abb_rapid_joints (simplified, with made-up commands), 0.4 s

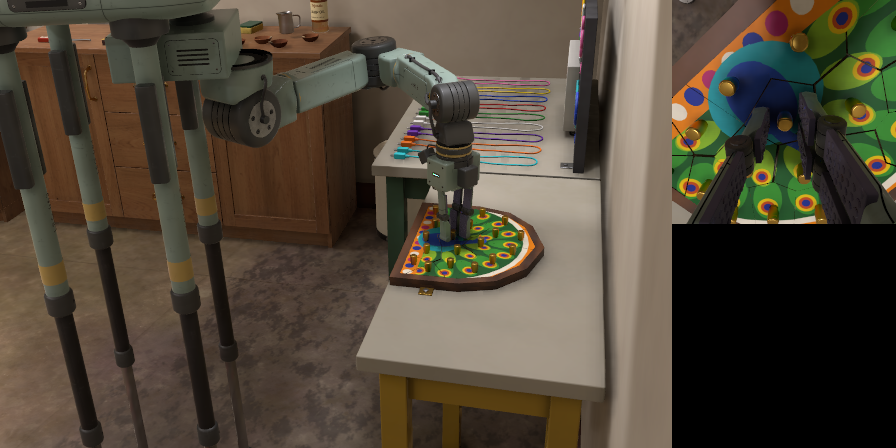R joints -50 93 86 125 -94 -92 -21, 609 -83 39, 0 0 -100, 81 59 0, 24. Torso joints 614. Base. Camera 447 -1404 707, -4 90 -44, 100 2 -5
MoveAbsJ [-50.4,92.8,86.2,125.4,-94.5,-91.6,-21.5], v10, fine, tool0;
g_MoveTo 23.6;
Set_torso [614.4];
Set_base [0.0,0.0,0.0];

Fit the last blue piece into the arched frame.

MoveAbsJ [-50.6,95.4,82.2,124.9,-98.9,-93.5,-21.3], v100, fine, tool0;
Set_torso [616.2];
Set_base [-0.1,0.0,0.0];
